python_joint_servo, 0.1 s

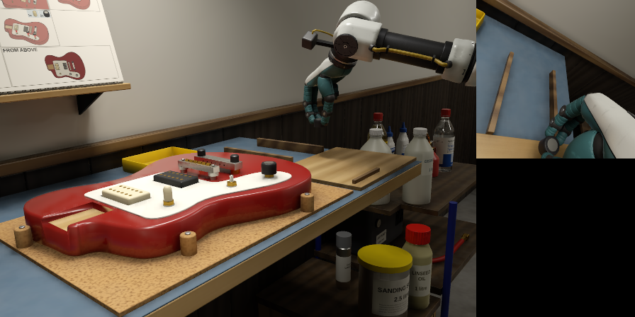R joints 21 38 82 11 -76 42, 499 -557 100, 0 -1 -100, 68 -74 0, 17, tips 16 30 124, 24 62 125, 6 61 125, -10 42 56, -22 42 51. Torso joints 441. Base. Camera 377 440 258, 29 -93 -24, -96 -29 -4
arm.servo_j([0.365, 0.660, 1.428, 0.192, -1.334, 0.733])
arm.gripper.move(0.017)
arm.move_thumb(0.016, 0.030, 0.124)
arm.move_index(0.024, 0.062, 0.125)
arm.move_middle(0.006, 0.061, 0.125)
arm.move_ring(-0.010, 0.042, 0.056)
arm.move_little(-0.022, 0.042, 0.051)
torso.move(0.441)
base.move(0.000, 0.000, 0.000)

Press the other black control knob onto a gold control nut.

arm.servo_j([0.371, 0.651, 1.493, 0.209, -1.379, 0.691])
arm.gripper.move(0.002)
arm.move_thumb(0.018, 0.053, 0.115)
arm.move_index(0.022, 0.050, 0.121)
arm.move_middle(0.006, 0.051, 0.120)
arm.move_ring(-0.011, 0.043, 0.056)
